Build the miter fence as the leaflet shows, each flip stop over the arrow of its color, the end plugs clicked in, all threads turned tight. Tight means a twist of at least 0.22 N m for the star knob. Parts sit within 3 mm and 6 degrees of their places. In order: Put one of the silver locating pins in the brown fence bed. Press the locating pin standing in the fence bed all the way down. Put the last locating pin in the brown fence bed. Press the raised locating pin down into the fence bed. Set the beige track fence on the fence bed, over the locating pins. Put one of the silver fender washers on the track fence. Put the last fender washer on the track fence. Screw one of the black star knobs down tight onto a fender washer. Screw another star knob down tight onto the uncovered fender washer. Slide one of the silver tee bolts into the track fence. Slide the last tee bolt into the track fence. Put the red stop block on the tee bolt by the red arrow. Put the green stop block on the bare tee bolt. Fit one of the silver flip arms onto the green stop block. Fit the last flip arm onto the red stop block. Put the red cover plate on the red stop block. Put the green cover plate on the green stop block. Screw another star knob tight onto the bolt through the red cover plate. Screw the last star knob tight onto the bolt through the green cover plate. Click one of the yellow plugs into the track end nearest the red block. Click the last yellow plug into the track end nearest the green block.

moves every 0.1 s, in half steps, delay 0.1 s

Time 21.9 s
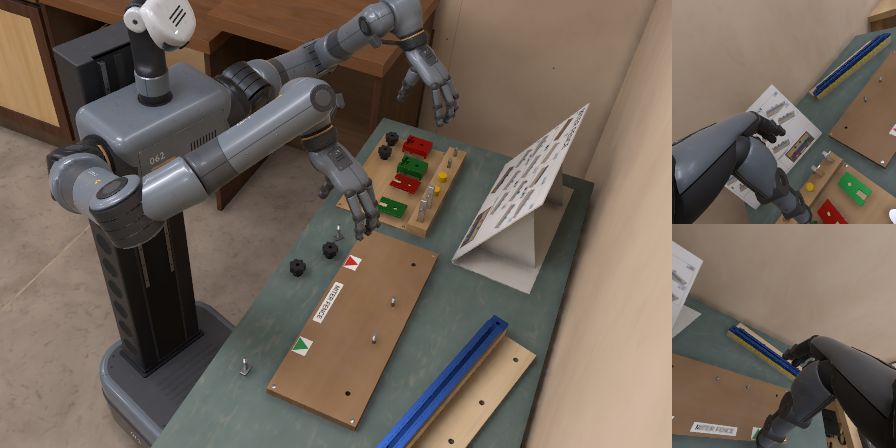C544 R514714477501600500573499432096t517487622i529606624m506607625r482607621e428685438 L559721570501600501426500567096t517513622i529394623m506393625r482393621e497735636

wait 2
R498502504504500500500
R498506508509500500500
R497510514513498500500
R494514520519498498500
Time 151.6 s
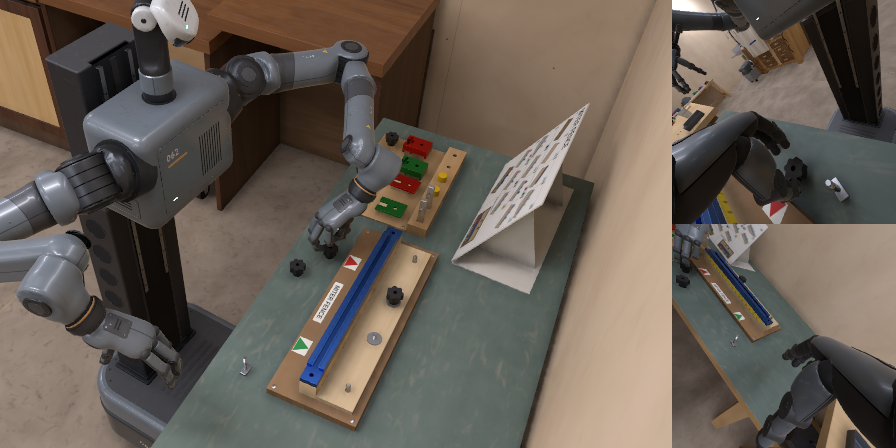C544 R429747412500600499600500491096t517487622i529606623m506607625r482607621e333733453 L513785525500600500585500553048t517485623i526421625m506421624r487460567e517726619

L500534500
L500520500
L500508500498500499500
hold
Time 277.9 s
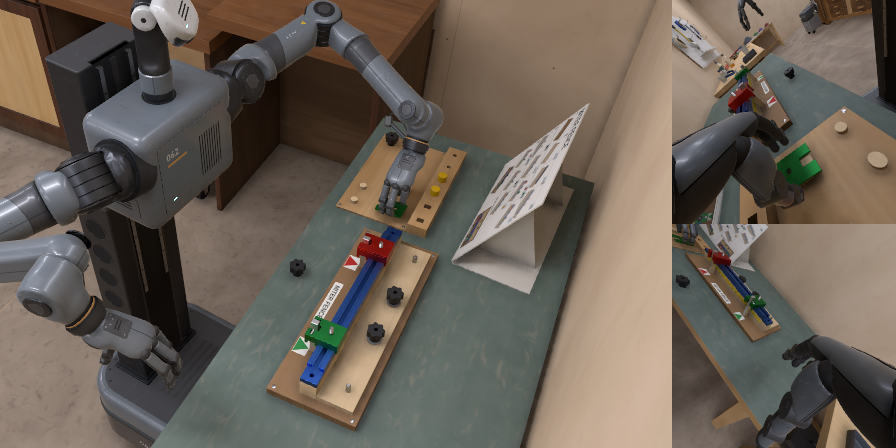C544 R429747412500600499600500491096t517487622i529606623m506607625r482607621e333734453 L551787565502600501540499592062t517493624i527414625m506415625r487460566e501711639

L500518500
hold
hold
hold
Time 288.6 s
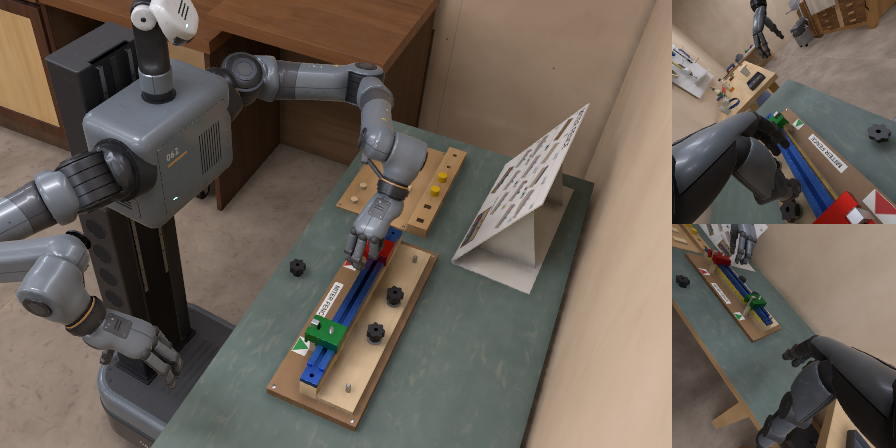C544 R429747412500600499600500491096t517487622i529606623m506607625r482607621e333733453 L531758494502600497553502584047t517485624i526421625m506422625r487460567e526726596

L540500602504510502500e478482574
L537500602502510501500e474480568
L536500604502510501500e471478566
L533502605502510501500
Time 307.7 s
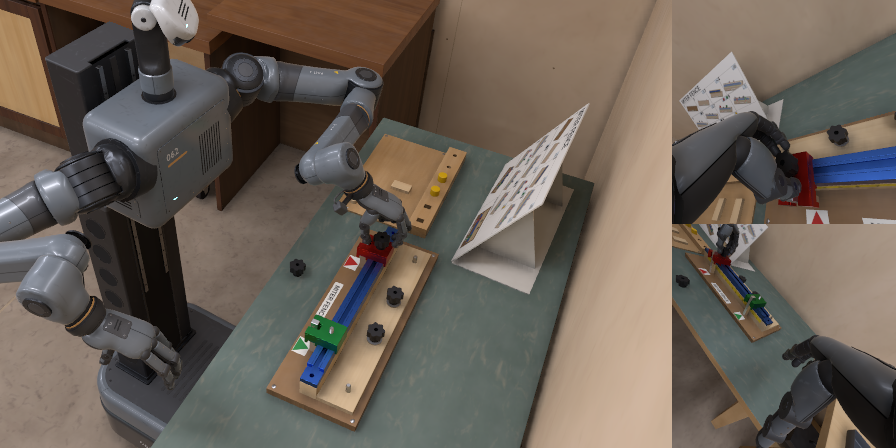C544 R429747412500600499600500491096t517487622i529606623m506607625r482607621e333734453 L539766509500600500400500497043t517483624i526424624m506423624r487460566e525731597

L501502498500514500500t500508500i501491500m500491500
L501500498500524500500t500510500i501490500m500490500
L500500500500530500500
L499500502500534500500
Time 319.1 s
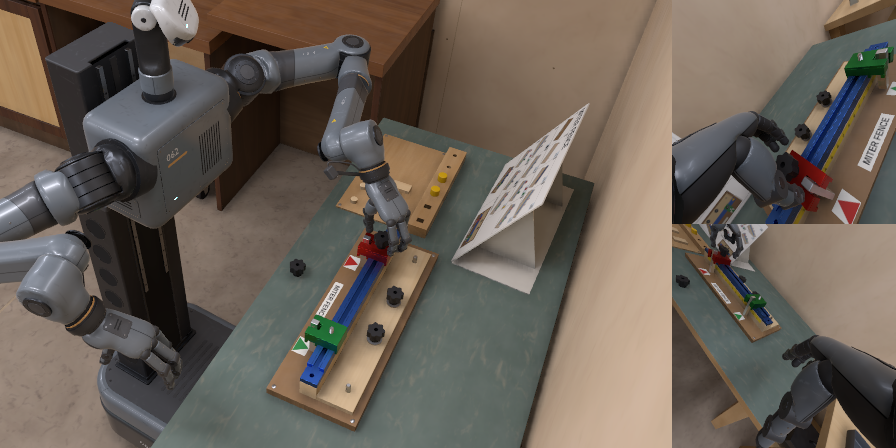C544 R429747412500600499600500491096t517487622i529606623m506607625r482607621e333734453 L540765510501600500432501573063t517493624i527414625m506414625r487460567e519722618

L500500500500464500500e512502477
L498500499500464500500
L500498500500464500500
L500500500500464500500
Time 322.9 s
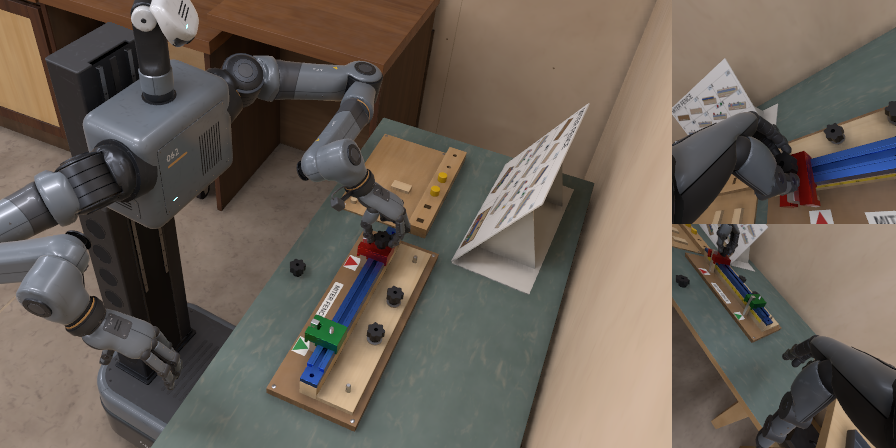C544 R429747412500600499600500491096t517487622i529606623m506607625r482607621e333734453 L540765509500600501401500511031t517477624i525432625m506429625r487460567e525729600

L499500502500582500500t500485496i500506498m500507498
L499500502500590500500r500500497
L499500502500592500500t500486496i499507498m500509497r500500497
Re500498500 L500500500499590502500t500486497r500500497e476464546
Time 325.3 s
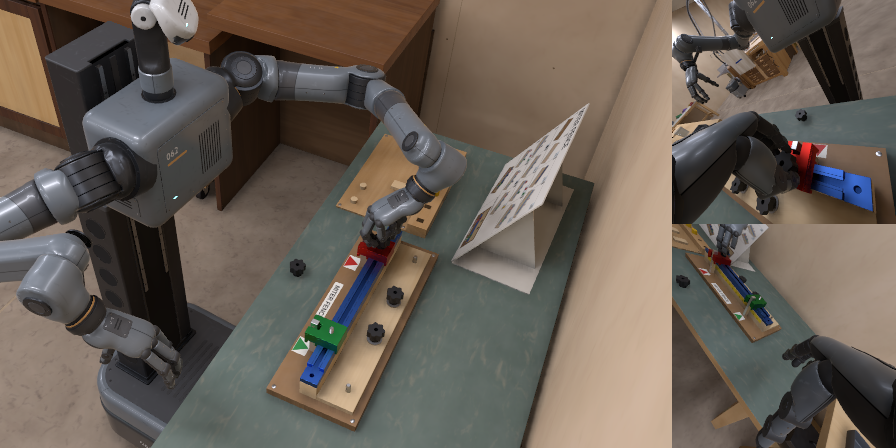C544 R429747413500600499600500491096t517487622i529606623m506607625r482607621e333733453 L540765511500600499595501531027t518475624i525433624m506431624r486457557e527726593

hold
Lt498489497i500505499m500506498
Lt499496499i500502499m500502499
L501500494500498500500t500501500i500499500m500499500
L500500496500494500500t500501500i500499500m500499500
L500500496502474501500t500502500i500498500m500498500
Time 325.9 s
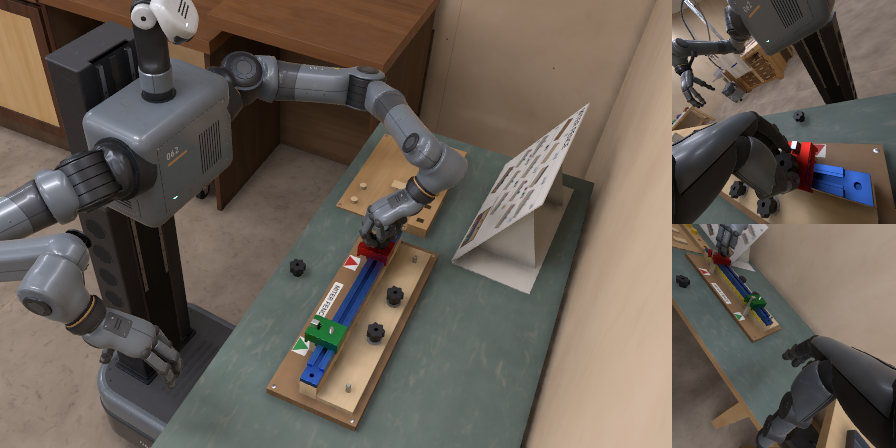C544 R429747413500600499600500491096t517487622i529606623m506607625r482607621e333733453 L540765511500600499595501530029t518477624i525432624m506430624r486457557e527726592

L499500497502448501500t500502500i500498500m500497500e493494544
L497500501500422500500t500506500i501495500m500494500r500501501
L498500504500404500500t499506499i501493500r500501505
R501498503 L498498504498396499500t499504499r500503507e468472592
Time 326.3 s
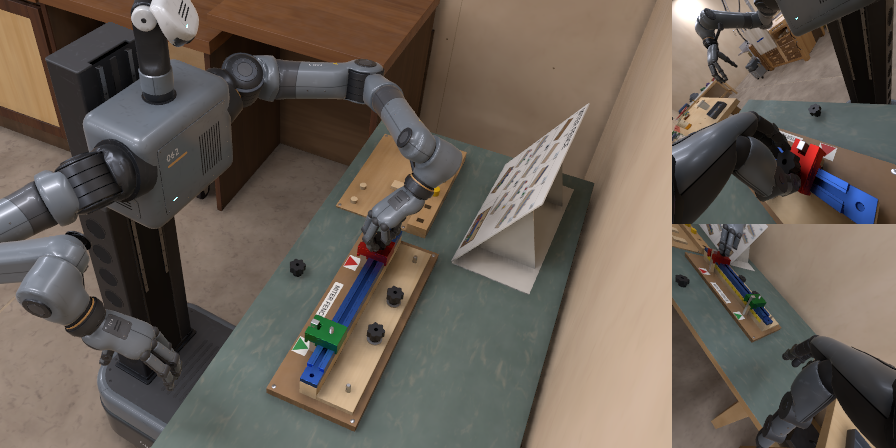C544 R429748412500600499600500491096t517487622i529606623m506607625r482607621e333734453 L540766510500600500578500562036t518480624i526429624m506427624r486457557e525725601

L497500501498394499500t499501500i500497500r500502507
L496500498500400500500r500501505
L496500498500406500500r500500503
L497500496498408499500r500500502
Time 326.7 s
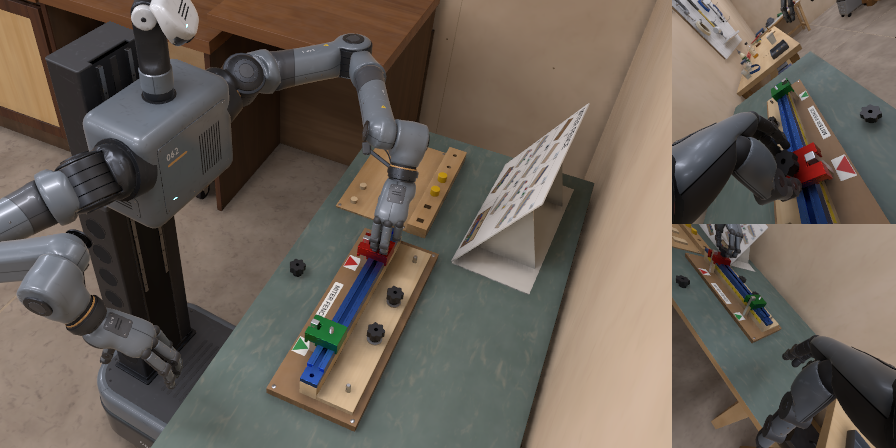C544 R429747412500600499600500491096t517487622i529606623m506607625r482607621e333734452 L540765510501600501513499599044t517484624i526423624m506423624r487460565e519719617

Re500498500 L497500496498408499500e492516512
L498500499498406499500
L501500498498398499500
R498500499 L502500496500394500500
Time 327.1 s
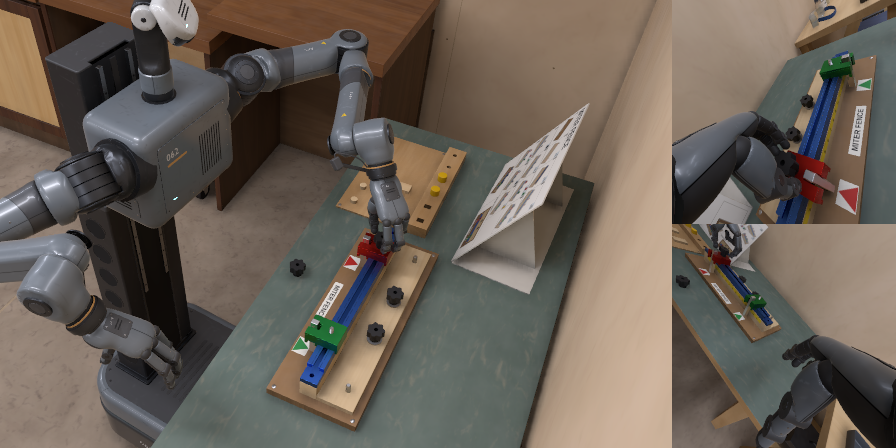C544 R429747412500600499600500491096t517487622i529606623m506607625r482607621e333733453 L540765510500600501447500585044t517483624i526423624m506423624r487460566e517720620

L502500496501394498500
L501502498501402498500e532522415
L501500498503418499500
L500500500503442499500
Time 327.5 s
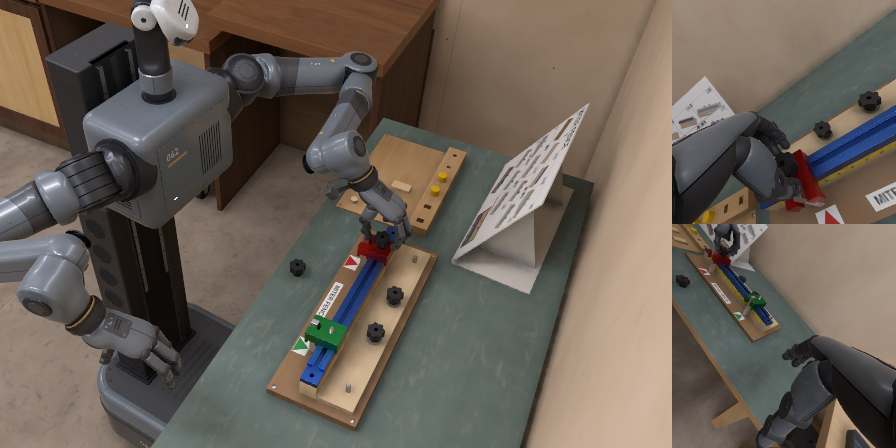C544 R429747412500600499600500491096t517487622i529606623m506607625r482607621e333734453 L540766509500600499403500524044t517483624i526423624m506423624r487460566e523727606

L499500502503472499500
hold
hold
hold
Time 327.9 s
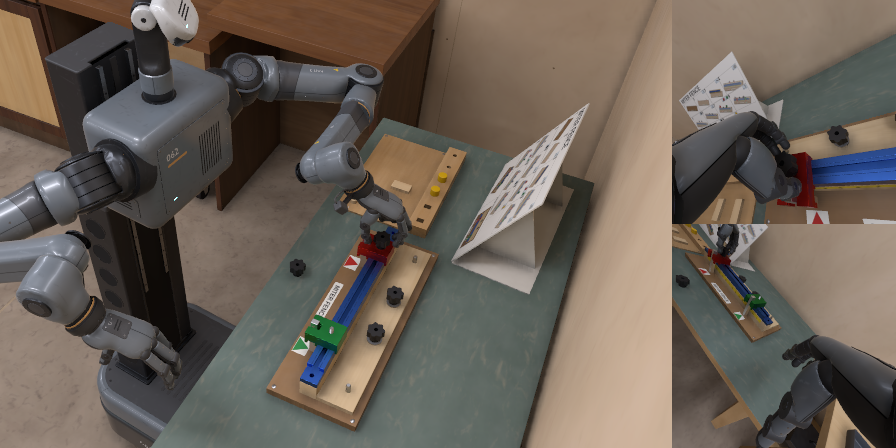C544 R429747412500600499600500491096t517487622i529606623m506607625r482607621e333733453 L540765509500600500400500497044t517483624i526423624m506423624r487460566e525729598

Lt500494500i500504500m500505500
L500500500500502500500
L500500500i500504500m500505500
L500500500500502500500t500495500i500504500m500505500
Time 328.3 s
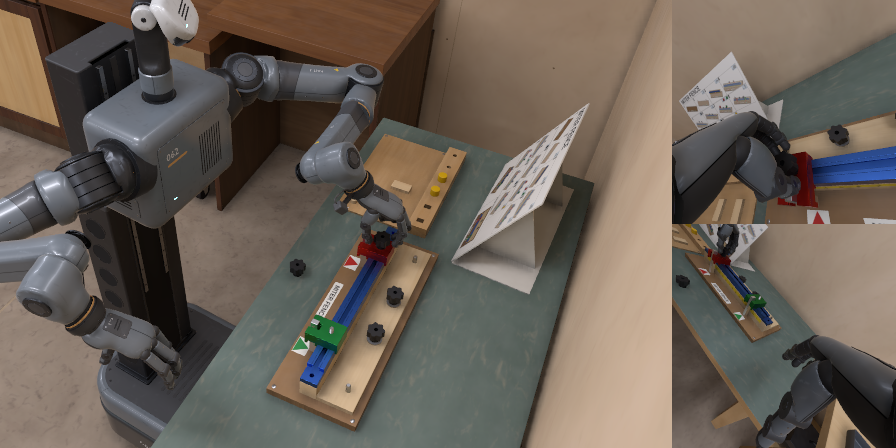C544 R429747412500600499600500491096t517487622i529606623m506607625r482607621e333733453 L540766509500600500400500498037t517480624i526426624m506427624r487460566e525729598

Lt500495500i500504500m500505500
L500500500500506500500t500499500i500504500m500502500
L500500500500522500500t500501499i500504500m500499499
L499500502500542500500i500504500
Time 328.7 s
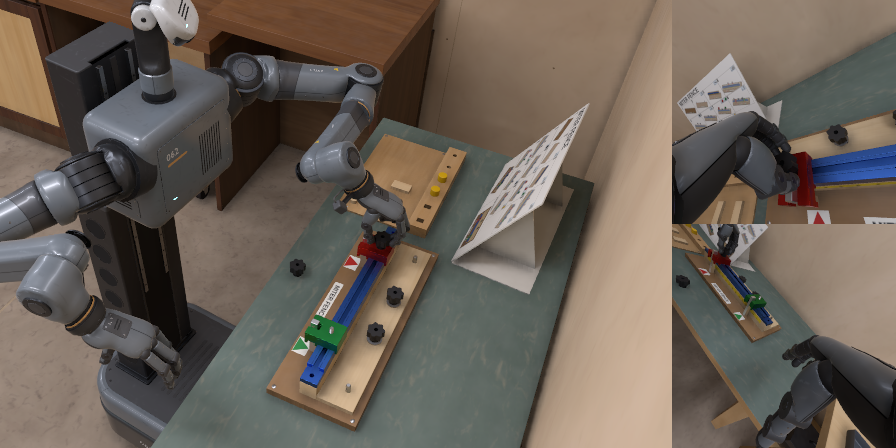C544 R429747412500600499600500491096t517487622i529606623m506607625r482607621e333733453 L540765509500600501400500501031t517477624i526430624m506430625r487460566e525729599

L499500502500564500500i500501500e483474563
L499500502500582500500t500492499m500503500
L498500504500590500500t500487498i500503499m500506499r500500497
L498498504499592502500t501483497i500506499m500508499
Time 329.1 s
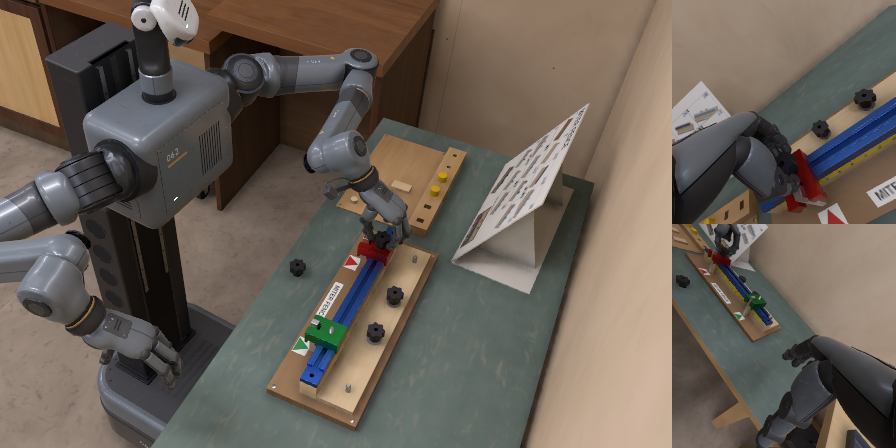C544 R429747412500600499600500491096t517487622i529606623m506607625r482607621e333734453 L540766509501600501410500544031t517478623i525432625m506429624r487460566e522724611

L501498503499592502500t500486497i499507498m500507498r500500497
L504498502497588501500m500508498r500500497
L504498502497576501500r500500497
L503498499498558499500t499487497r500500497
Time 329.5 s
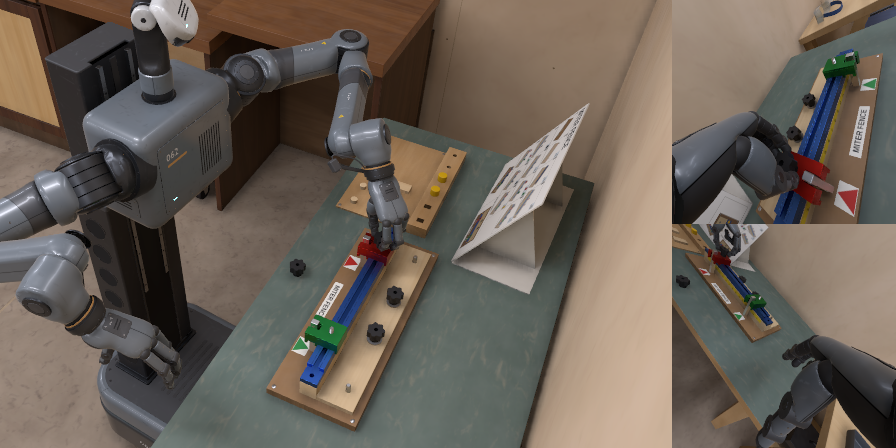C544 R429747412500600499600500491096t517487622i529606623m506607625r482607621e333734453 L539765510501600501458500591027t518475623i525432624m506431624r487460563e517719621

L503498499498532499500
Lr500500497
L503498499500502500500
hold
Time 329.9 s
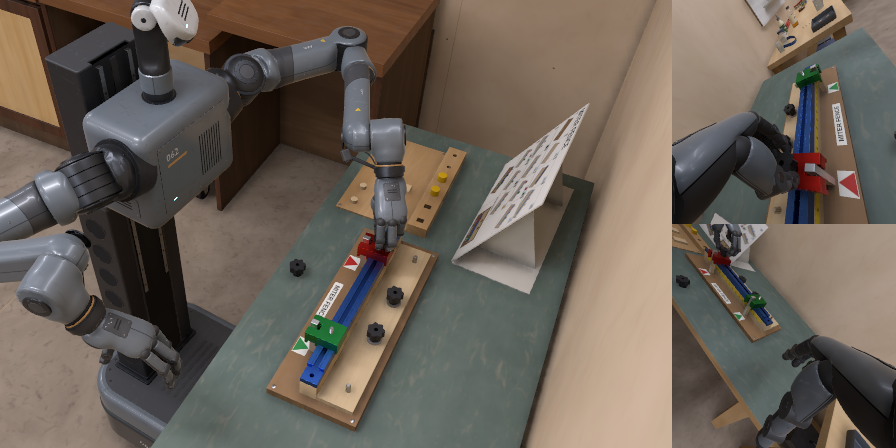C544 R429747412500600499600500491096t517487622i529606623m506607625r482607621e333734453 L539765510501600499484501599027t518475624i525432624m506431624r487460560e517718621

Lt498486497r500499499
L503498499499504502500
Re500498500 L504500500502522501500e505494491
L504500500502546501500r500499499
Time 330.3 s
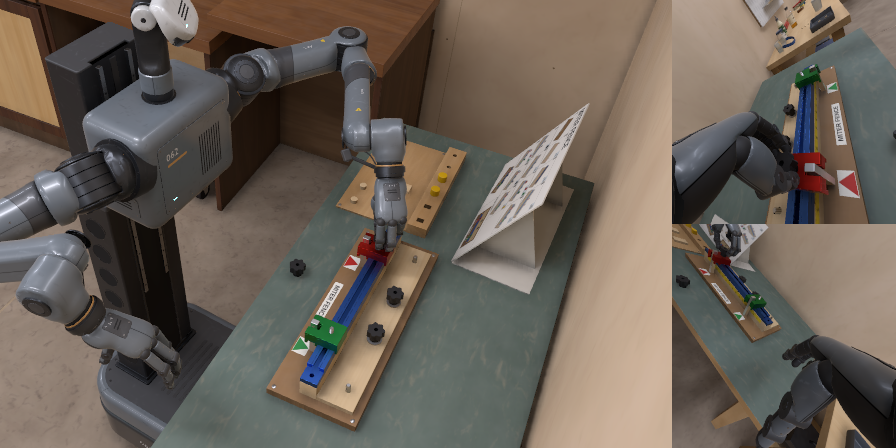C544 R429747412500600499600500491096t517487622i529606623m506607625r482607621e333734453 L539765510501600499485501599027t518475624i525433624m506431624r487459558e517718621

L504500500500568500500
L504498500500584500500
L505498498500592500500
L505500498499592502500
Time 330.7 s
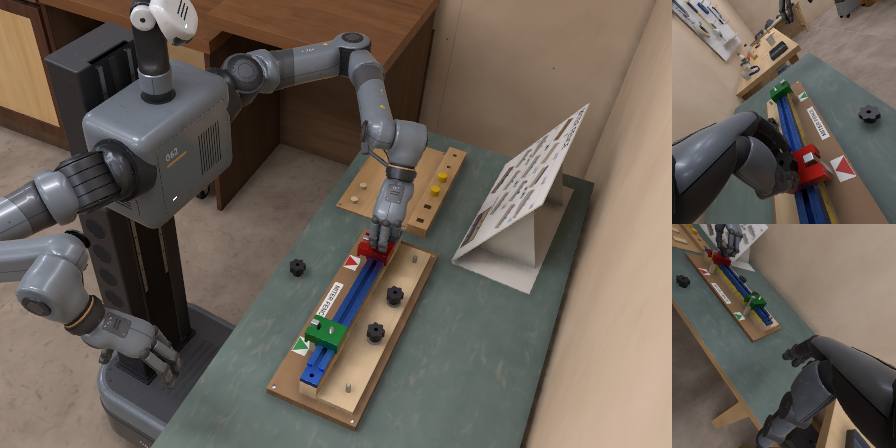C544 R429747412500600499600500491096t517487622i529606623m506607625r482607621e333733453 L539765510502600500531500595027t518475624i525432624m506431625r487458557e520720615

L504498497501592503500t496487497r500499500
L504498497502590501500
L505498496500578500500e518502426
L502498496500562500500
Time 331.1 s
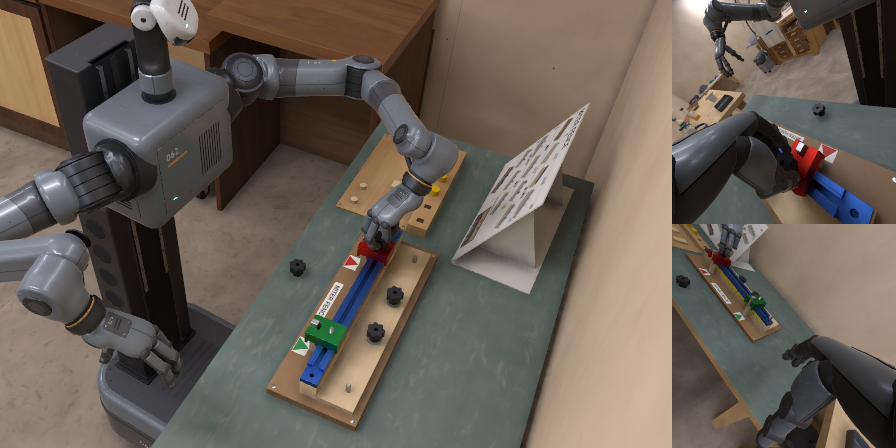C544 R429747412500600499600500491096t517487622i529606623m506607625r482607621e333733453 L540765511500600499583500556027t520475624i525432624m506431625r486457557e525725599

L499500497502536501500
hold
hold
Lt497490497i500506499m500504498
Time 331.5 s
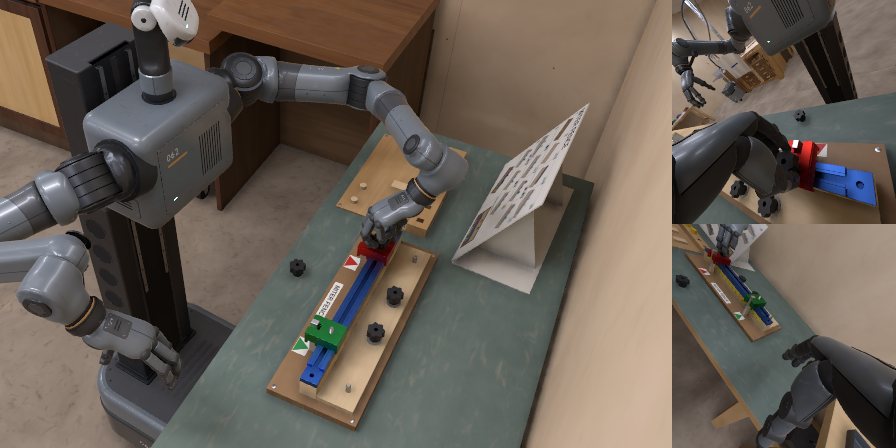C544 R429747412500600499600500491096t517487622i529606623m506607625r482607621e333733453 L540765510500600499595501530027t518475624i526431624m506432624r486457557e527725591

R500500500 L500498500500500500500t499497499i500502499m500501499
L500498500500498500500t500501500i500499500m500499500
L499500502500494500500t500501500i500499500m500499500
L499500502500476500500t500502500i500498500m500498500
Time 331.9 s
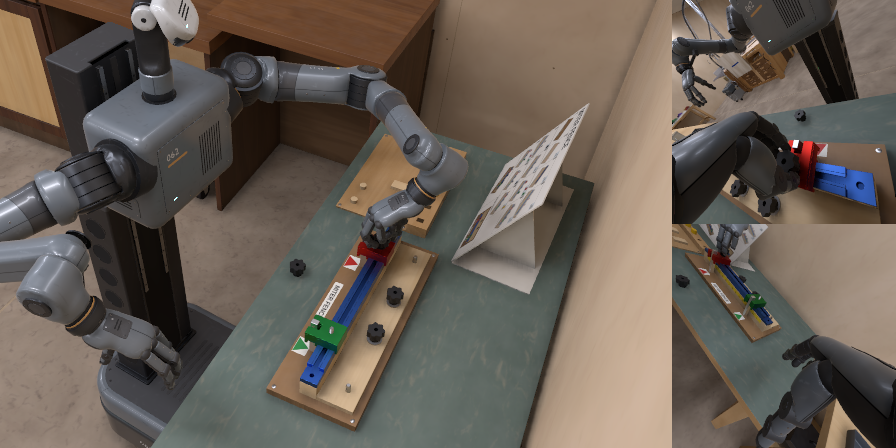C544 R429747412500600499600500491096t517487622i529606623m506607625r482607621e333733453 L540765510500600499595501531029t518476624i526430624m506432624r486457557e527725592

L499498502500450500500t500502500i500498500m500497500
L497500501500424500500t500506500i501494500m500494500r500501501
L497500501500404500500t499506500m500494500r500501505
L497500501500396500500m500495500r500503507e469472590
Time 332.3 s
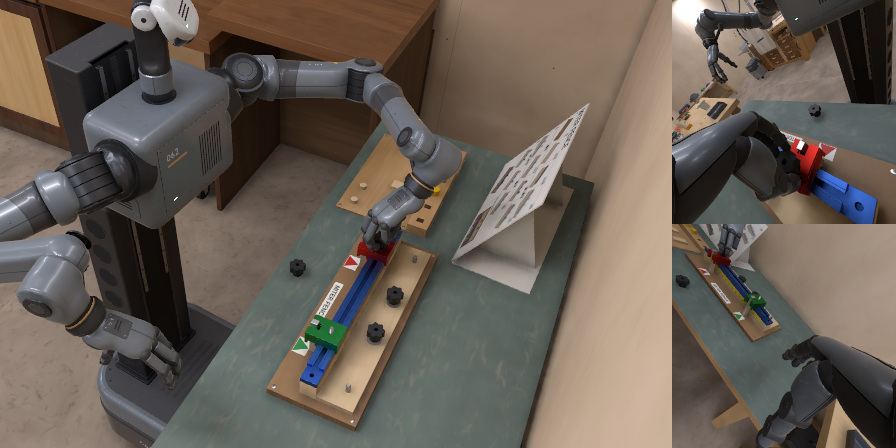C544 R429747412500600499600500491096t517487622i529606623m506607625r482607621e333733453 L540765510500600500578500562036t518479624i526427624m506428624r486457557e525725601

L498500499498394499500t499502500i500499500r500502507
L498500499498400499500r500501505
L498500499498404499500r500500503
L498500499498408499500
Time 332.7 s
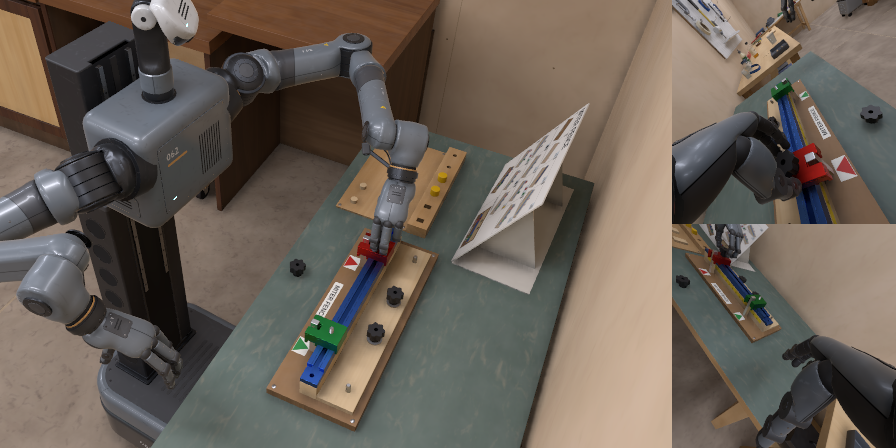C544 R429747412500600499600500491096t517487622i529606623m506607625r482607621e333733453 L540765510501600500513500599044t517484624i526423624m506423624r487460565e519718618

Re500502500 L499500497498408499500r500500501e494516511
L499500497498406499500
L499500497500400500500
L501500498500394500500
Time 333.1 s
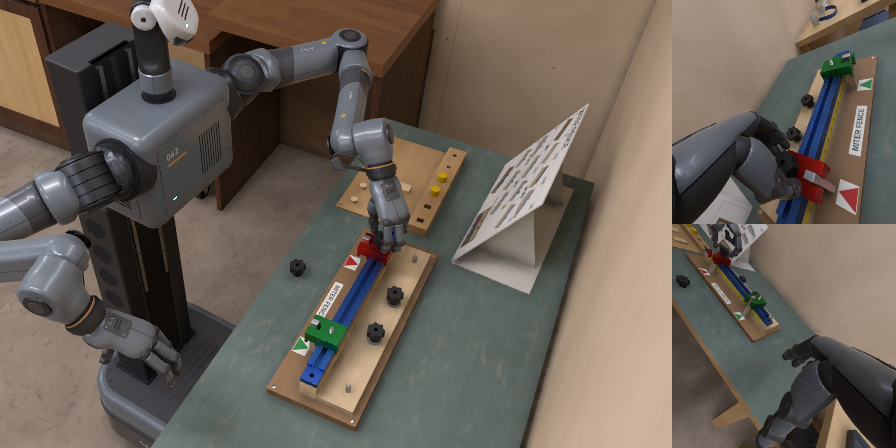C544 R429747412500600499600500491096t517487622i529606623m506607625r482607621e333733453 L540765510501600500446500584044t517484624i526423624m506423624r487460566e517720620

L502500496501394498500
L502500496501402498500e533524414
L501500498501418498500
L502500501503442499500
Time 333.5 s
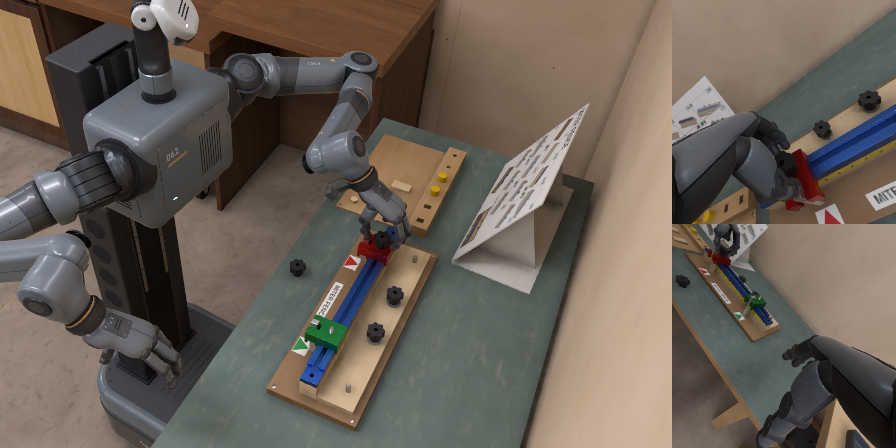C544 R429747412500600499600500491096t517487622i529606623m506607625r482607621e333733453 L540766509500600500403500523044t517484624i526423624m506423624r487460566e524727605

L500500500503472499500
hold
hold
hold
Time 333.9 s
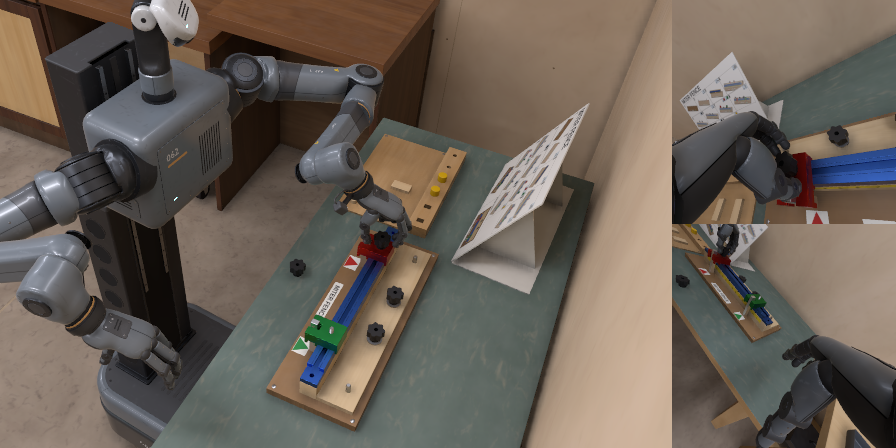C544 R429747412500600499600500491096t517487622i529606623m506607625r482607621e333733453 L540766509500600500400500497044t517484624i526423624m506423624r487460566e526729597

Lt500494500i500505500m500505500
L500500500500502500500
L500500500500504500500
Lt500495500i500504500m500505500
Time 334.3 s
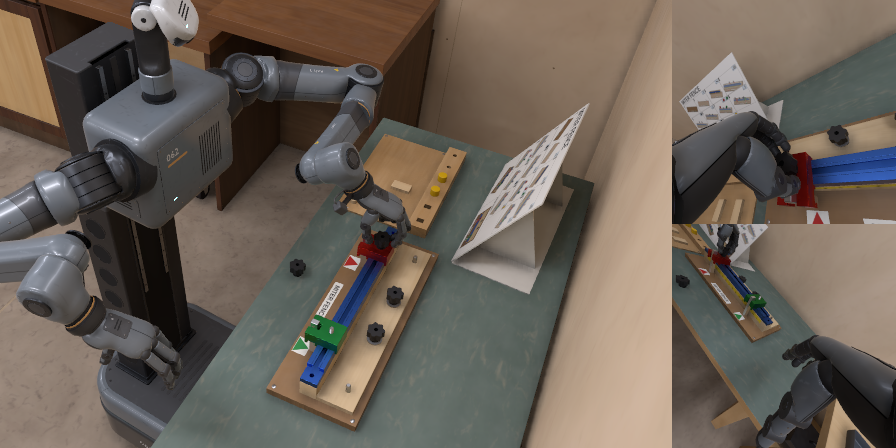C544 R429747412500600499600500491096t517487622i529606623m506607625r482607621e333733453 L540766509500600500400500498036t517479624i526427624m506427624r487460566e525729598

L499500502500502500500t500495500i500504500
L499500502500506500500i500504500m500504500
L500500500500526500500t499501499i500504500m500499500e495486527
L500500500499550502500i500502500m500499500
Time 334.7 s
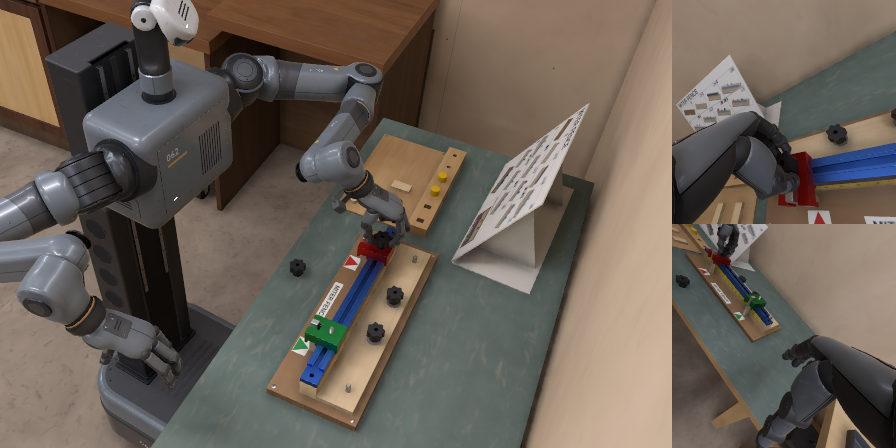C544 R429747412500600499600500491096t517487622i529606623m506607625r482607621e333733453 L540766509501600501400501504030t517477624i526431625m506430625r487460566e525729599

L499500502499576502500t500493499m500503499
L498500504500598500500t501486497i500503499m500506498r500500497
L498500504500608500500t501483497i500506499m500508498e467458577
L500500504500608500500i500506498r500500497
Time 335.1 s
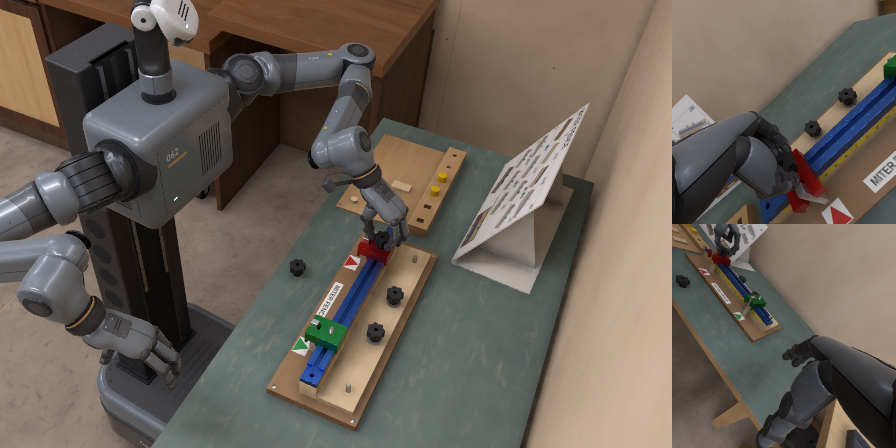C544 R429747412500600499600500491096t517487622i529606623m506607625r482607621e333734453 L539766510500600501420500560028t520475623i525432624m506430624r487460565e521724613

L504500505498602499500t496487497m500508498r500500497
L507498504497594501500t494489497m500509497r500500497
L507498504499586502500t492489497r500500497
L512498504498574499500
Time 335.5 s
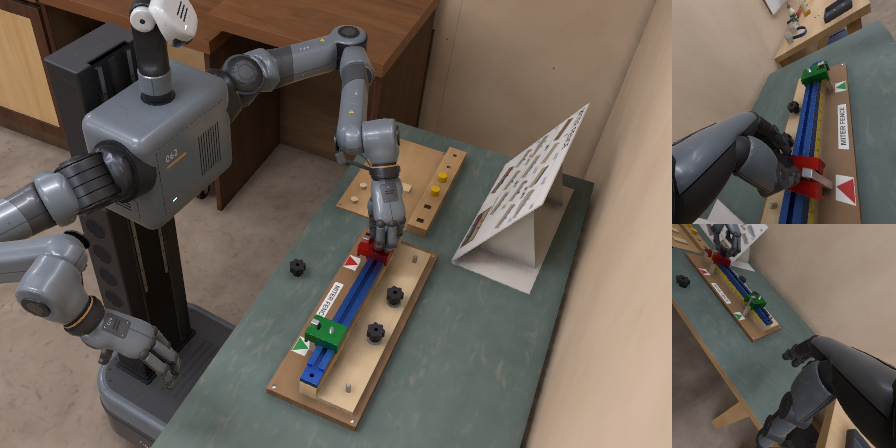C544 R429747412500600499600500491096t517487622i529606623m506607625r482607621e333734452 L538765510501600500482500598021t523470623i525436623m506431624r487460561e517717621

L514498503498550499500t490492497i500501500r500499497
L517498502500524500500t495491497m500506498
Lr500499498
Lt494493498r500499498
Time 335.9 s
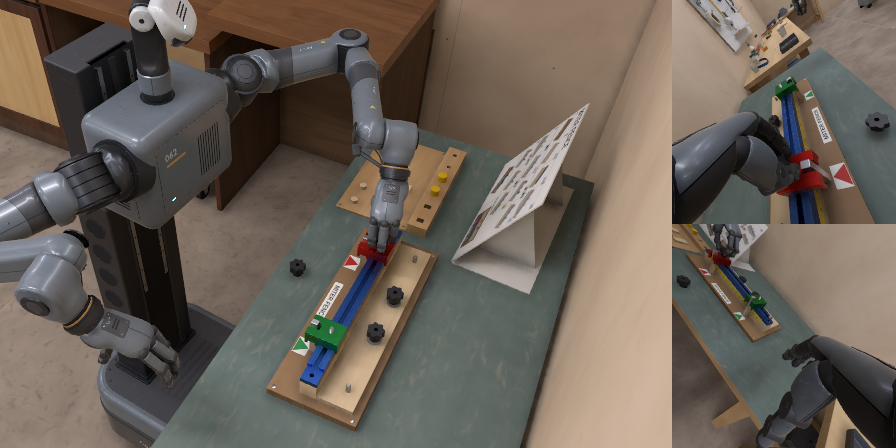C544 R429747412500600499600500491096t517487622i529606623m506607625r482607621e333734453 L538765510500600500512500599016t525467622i525438623m506431624r487459558e518718618

L516496499t495494498
Lt496497499m500503499r500499500
L516498499498498499500t499500500m500501500r500501501
Lt499501500i500499500m500499500
L515498501501496498500t498502500i500498500m500498500
